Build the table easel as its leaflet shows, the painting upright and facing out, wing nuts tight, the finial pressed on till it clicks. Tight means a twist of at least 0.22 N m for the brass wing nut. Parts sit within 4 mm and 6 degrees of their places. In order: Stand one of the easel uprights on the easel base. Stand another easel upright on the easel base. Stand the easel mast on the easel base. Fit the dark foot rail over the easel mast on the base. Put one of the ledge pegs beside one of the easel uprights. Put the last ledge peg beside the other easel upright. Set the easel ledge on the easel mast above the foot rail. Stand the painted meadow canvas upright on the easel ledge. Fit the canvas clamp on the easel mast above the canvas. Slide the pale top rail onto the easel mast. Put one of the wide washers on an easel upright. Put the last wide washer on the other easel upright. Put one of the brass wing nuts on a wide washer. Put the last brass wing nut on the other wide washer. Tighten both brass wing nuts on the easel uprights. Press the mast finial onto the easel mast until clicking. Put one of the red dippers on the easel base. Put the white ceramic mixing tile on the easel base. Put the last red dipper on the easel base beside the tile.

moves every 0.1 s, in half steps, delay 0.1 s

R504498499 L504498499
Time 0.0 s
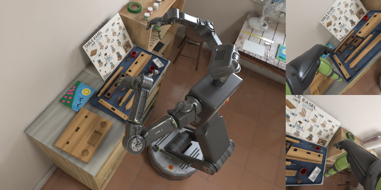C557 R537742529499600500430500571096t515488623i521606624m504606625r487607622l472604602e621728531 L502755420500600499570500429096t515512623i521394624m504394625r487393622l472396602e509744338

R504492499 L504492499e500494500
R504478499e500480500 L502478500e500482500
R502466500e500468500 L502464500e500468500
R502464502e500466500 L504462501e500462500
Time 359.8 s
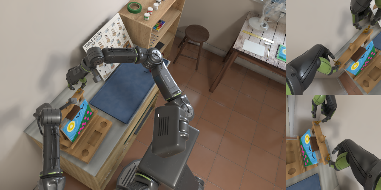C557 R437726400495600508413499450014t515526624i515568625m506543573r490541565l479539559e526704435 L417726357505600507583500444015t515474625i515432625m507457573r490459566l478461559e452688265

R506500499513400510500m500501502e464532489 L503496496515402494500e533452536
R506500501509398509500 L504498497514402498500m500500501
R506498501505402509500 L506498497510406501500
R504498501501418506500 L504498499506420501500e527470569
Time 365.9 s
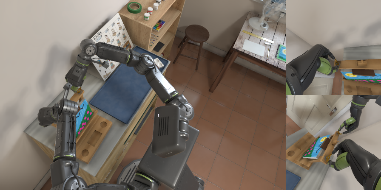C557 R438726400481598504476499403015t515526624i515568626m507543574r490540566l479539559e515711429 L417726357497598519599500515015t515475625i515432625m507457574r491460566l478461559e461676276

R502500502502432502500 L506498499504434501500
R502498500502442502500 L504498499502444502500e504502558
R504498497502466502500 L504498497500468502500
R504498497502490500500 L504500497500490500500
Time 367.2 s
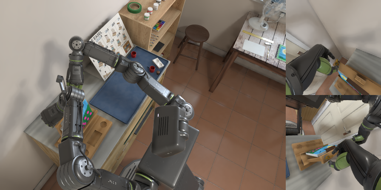C557 R437726401480598496517500401015t515526624i515568626m507543574r490540566l479539559e505709416 L417726357489598518585500552015t515475625i515432625m507457574r491460566l478461559e463675287

R504500497i500498500 L502500500500498500500t500497500i500502500
R504514499t500504501i500494500 L502514500500492500500t500494500i500506500
R504528501500502500500i500494500 L504528497500488500500t500494500
R504526501500510500500t500505500i501493500 L502526500500500500500t500494500i501506500
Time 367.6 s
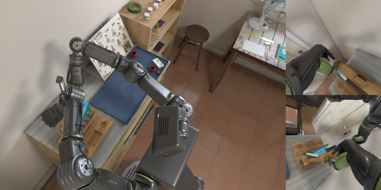C557 R437730401480598496517500401010t515528625i515563626m507543574r490540566l479539559e506711418 L417729357488598517583500556008t515470625i515437626m507457574r491460566l478461559e462676289

R504518499500522500500t500506500i501494500e525516539 L502518500500520500500t500495500i501506500
R504508497500552500500t500506500e548512560 L502508498498552498500t500495500i501506500
R503500496500580498500t500501499e561508567 L503500496498580498500t500497499i500503499
R503498496497594496500t502505498i501493498 L504498497494596499500t500493497i501508497m500500499r499499498l500500499
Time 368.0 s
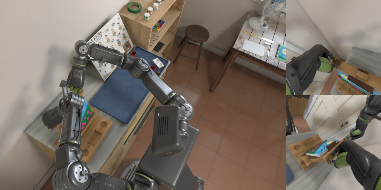C557 R438732401481598504479500402004t514532625i516560626m507543574r490540566l479539559e516714431 L418732357496598519597500523004t516467625i515440626m507457574r491460566l478461559e459679278

R502498498495600495500t503510497i502488496m500500497r500500497l500501498 L502500500490602499500t500488495i502512495m500500497r500500497l501500497e468544428
R500498500491604491500t503514496i502486495l501500497e548470524 L500498500486602502500t500487496i503514495r500500497
R500498500487604490500m500500497r500500497l501500497 L502498502485604506500m500500497r500500497l501499497
R502498500485602492500i502486495m500500497r500500497l501500498 L504496501485602510500m500500497r500500497
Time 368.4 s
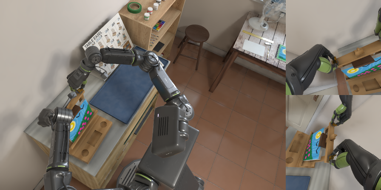C557 R438732401494599509417500444003t514533624i516558626m507543571r490540563l479539556e526708437 L417732357505600508585500448002t516465624i517440625m507456571r490460563l479461556e452689265

R502498502481600494500t503513496m500500497r500500497l500500498e517458492 L504496501486600514500m500500497r500500497l500500498
R502498502479600497500m500500497r500500497l500500498 L506498499488602516500m500500497r500500497l500500498
R504498501478602499500 L506498499492604517500e474544505
R506498499480604505500m500500497r500501497l500501498 L506498497496604519500t500489496m500500497r500499497l500499498
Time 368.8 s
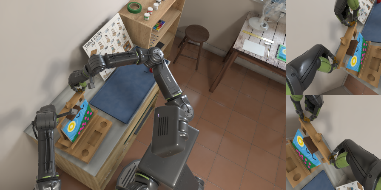C557 R438732401499600496402500518002t514533624i516558626m507543567r490540559l479539554e529699434 L417732357495600499525500403002t516465624i517440625m507456567r490460559l479460553e446699263

R506498499483604508500 L506498497499604520500
R506498497485604510500m500500497l500501498e476460453 L503498496502606518500m500500497l500499498
R503498496489604509500m500501498r499501499 L504498497504606512500r499499499
R503498496493604507500 L502498498505604507500e486520577
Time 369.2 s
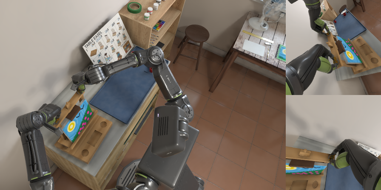C557 R438732401485598490443500582002t514533624i516558626m507544564r490541557l479541552e525691425 L417732357485598509448500415002t516466624i517441625m507456564r490459557l478459551e441708271

R501498496497604506500 L502498498503602506500m500499499r499499499l500499500
R502498498498604502500t504513496i502487495m500501499r500501499l500501499e432492410 L504498499503572504500
R502498498500602498500 L504496501500530500500
R503496496500572498500
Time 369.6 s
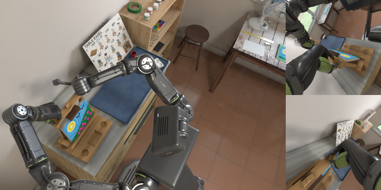C557 R437732401480598503518500598003t514533624i516557626m507545563r490542556l478541551e512689406 L417732357491598519412501452003t516466624i517441625m507455563r490458556l478458551e440710285

R503498496500530500500
R506498499
hold
hold
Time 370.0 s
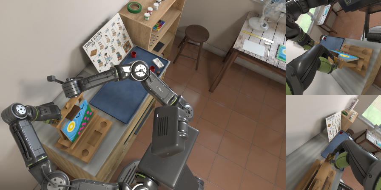C557 R437732401481598506531500595003t514533624i516558626m507545563r490542556l478542551e509690403 L417732357490598518412500452003t516466624i517441625m507455563r489458556l478458551e440710285

hold
hold
L506494499
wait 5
Rt505513496r500501500
hold
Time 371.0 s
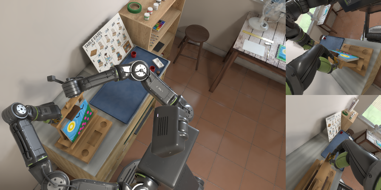C557 R437732401481598506530500595003t514533624i516558626m507545563r490543556l478542551e509690403 L417732357490598518412500452003t516466624i517441625m507455563r489458556l478458551e440710285

hold
hold
hold
hold
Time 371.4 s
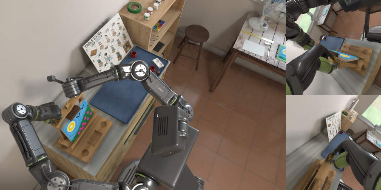C557 R437732401481598506530500595003t515533624i516558626m507545563r490543556l478542551e509690403 L417732357490598518412500452003t516466624i517441625m507455563r489458556l478458551e440710285

hold
R504496501500492500500t503509497i501491497 L504494499500490502500t501491497i500508497r500499500
R506492501500480502500t501503499i500497499 L504490499500480502500t500497499i500502499r500499500
R506472501500472502500t500499500i500501500 L506472499500472500500t500501500i500499500r500501500
R506454501498466502500t500497500i500503500 L506454501500466500500t500503500i500497500r500501500
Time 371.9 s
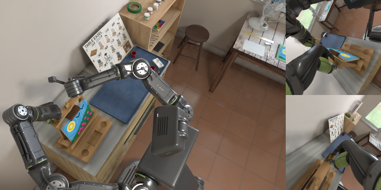C557 R437730401480598504517500598005t516532624i516558626m507545563r490543556l478542551e512688406 L417729357488598516420500441003t516466624i517441625m507455563r490458556l478458551e440709281

R506466501497466504500t500495500i500506500m500500501 L506468501500466500500t500506500i500494500m500500501
R504488503493466505500t499494500i499509500m500501503r500500503l500499501e529494535 L504490501500468498500t500507500i499493500m500501505r500501504l500501501e505488475
R501500506490466503500m500499506r500498506l501498505 L502500502500468498500i499495500m500500506l501503504
R501500506491468505500t500498500m500496506r500499504l500499504 L500500502498468498500m499500506r500499505l501502506
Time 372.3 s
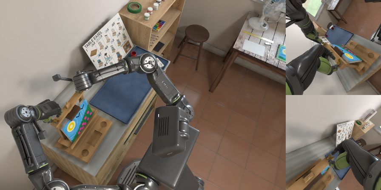C557 R438726401477597493491505599014t515526624i515566625m507545566r490542559l478540552e519686414 L417725357485598512437500422013t515473624i516433625m507456567r490459559l478459553e442705275

R503498504491468505500m499498506r500498505l501499506 L503498504498468498500m499500502r500500505
R504498503493462505500m499500505 L504498503500464498500m500500502r500501505l500500504
R504498503500438502500r500498503l501499504 L504498501497442494500m500500502l500500502
R502498500510414499500r500500502l500500502e535524550 L502496502497418490500e518470465
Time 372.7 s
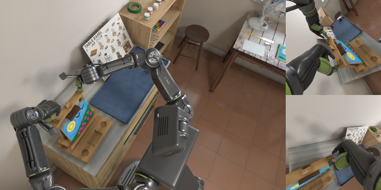C557 R437726401480596482458508590015t515526624i515568626m506543573r490540564l479539559e525690424 L417725357485599505466500406015t515474624i516432625m506456571r490460565l478461559e443703270

R500496500516404500500m500500501r500500502 L503496504498406486500m500500502l501500501
R500496500520400499500 L500498502502402484500m500500502
R500498498525400503500 L500498500506402483500m500500502e526458486
R501500496527402505500e510536529 L498498498508402483500
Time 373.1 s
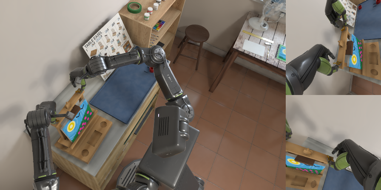C557 R437726401492599486408498538015t515526624i515568626m506543574r490540566l479539560e530697433 L417725357496600499537500407014t515474624i516432625m506456573r490460566l479461559e448695265

R503498496527402509500 L500498498512404484500m500500501
R506496497526402513500 L502496498514404486500
R506498497524404517500 L501498496515404490500e531452522
R506498499521404519500 L504498497515404494500
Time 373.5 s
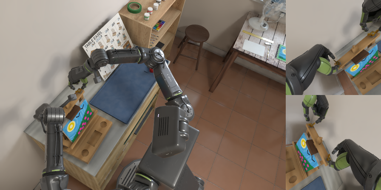C557 R437726400488599500407489464015t515526624i515568626m506543574r490540566l479539560e530707439 L417725357504599510590500456014t515474624i516432625m506456574r490460566l479461559e455685266

R506500501519404520500 L506498497516404496500e537452550
R504500503515402518500 L504498497512402498500
R504500501512402517500e446526473 L504496497508404501500
R502500502508408515500 L504496499506410503500e517486584
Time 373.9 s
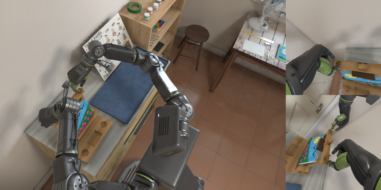C557 R438726401475597497458486410015t515526624i515568626m506543574r490540566l479539560e523715437 L417725357495598519596500527014t515474624i516432625m506456574r490460566l479461559e463675279

R502498500505440509500 L504498499502444502500
L504500499500482500500
hold
L503496496500500500500
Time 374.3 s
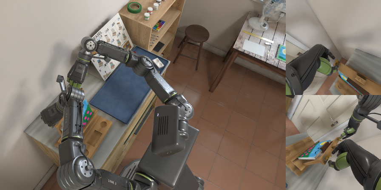C557 R438726401472596491484486402015t515526624i515568626m506543574r490540566l479539560e517716433 L417725357489598518586500550014t515474624i516432625m506456574r490460566l479461559e463675286

R504498497500500500500
R502502498t500504500i500495500 L502502500500498500500t500496500i500504500
R501518496 L502518500500492500500
R501530496500502500500t500504500i500494500 L504532497500488500500i500504500
